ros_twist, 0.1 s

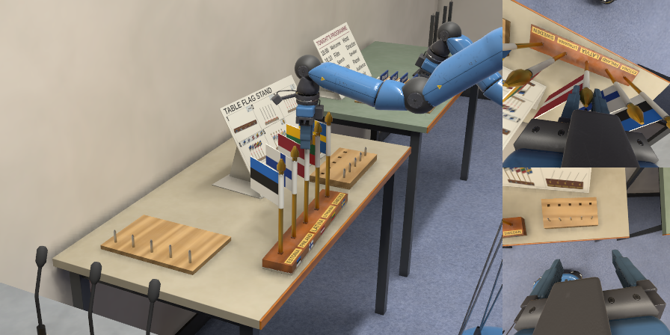R 463 -335 1094, 42 -13 -90, 2 -99 15, 94. L 673 188 1058, 0 0 -100, -17 99 0, 26. Base. Camera 23 2106 1865, 36 -84 -40, -92 -39 -1

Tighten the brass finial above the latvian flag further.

right_twist: {linear: {x: 0.000, y: 0.000, z: 0.000}, angular: {x: 0.00, y: 0.00, z: 0.00}}
right_gripper: {position: 0.094}
left_twist: {linear: {x: 0.000, y: 0.000, z: 0.000}, angular: {x: 0.00, y: 0.00, z: 0.00}}
left_gripper: {position: 0.045}
cmd_vel: {linear: {x: 0.000, y: 0.000}, angular: {z: 0.00}}
